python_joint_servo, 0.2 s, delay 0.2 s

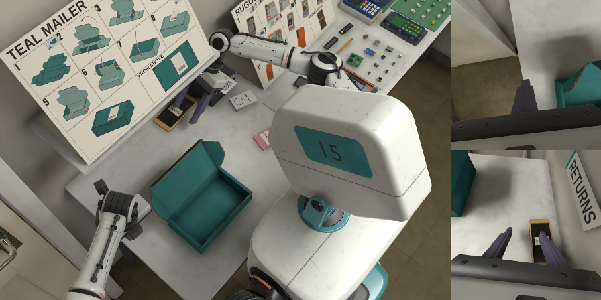R joints 76 30 -77 54 111 -71 -68, 618 -129 880, 5 60 -80, 100 -10 -1, 70. L joints 122 56 -125 119 95 -71 58, 428 260 933, 14 0 -99, 1 -100 0, 0. Torso joints 346. Base. Camera -13 371 2100, 32 -35 -88, -74 -68 0
right.servo_j([1.324, 0.530, -1.352, 0.941, 1.944, -1.246, -1.192])
right.gripper.move(0.070)
left.servo_j([2.132, 0.984, -2.177, 2.080, 1.657, -1.247, 1.020])
left.gripper.move(0.000)
torso.move(0.346)
base.move(0.000, 0.000, 0.000)

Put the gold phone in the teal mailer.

right.servo_j([1.334, 0.413, -1.357, 0.751, 1.919, -1.266, -1.260])
right.gripper.move(0.128)
left.servo_j([2.131, 0.985, -2.178, 2.078, 1.658, -1.246, 1.017])
